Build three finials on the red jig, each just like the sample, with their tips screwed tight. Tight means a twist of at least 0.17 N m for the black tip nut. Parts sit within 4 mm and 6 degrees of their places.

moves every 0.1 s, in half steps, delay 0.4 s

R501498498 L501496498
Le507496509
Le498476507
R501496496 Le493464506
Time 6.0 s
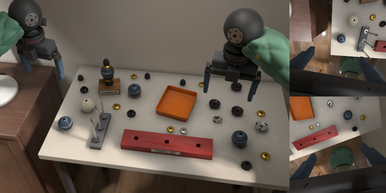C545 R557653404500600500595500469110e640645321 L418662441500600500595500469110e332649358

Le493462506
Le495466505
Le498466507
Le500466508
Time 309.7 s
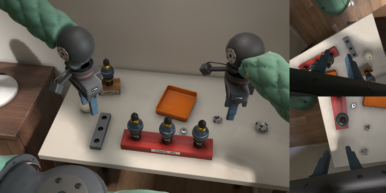C545 R559665398500600500509500600040e601617279 L460659399500600500438500579040e356572463

hold
hold
hold
hold
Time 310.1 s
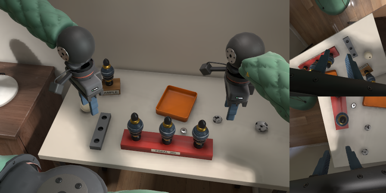C545 R559665398500600500509500600040e601617279 L460659399500600500438500579040e356572463

hold
hold
hold
hold
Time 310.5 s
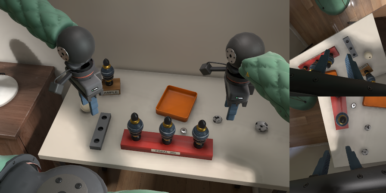C545 R559665398500600500509500600040e601617279 L460659399500600500438500579040e356572463

done
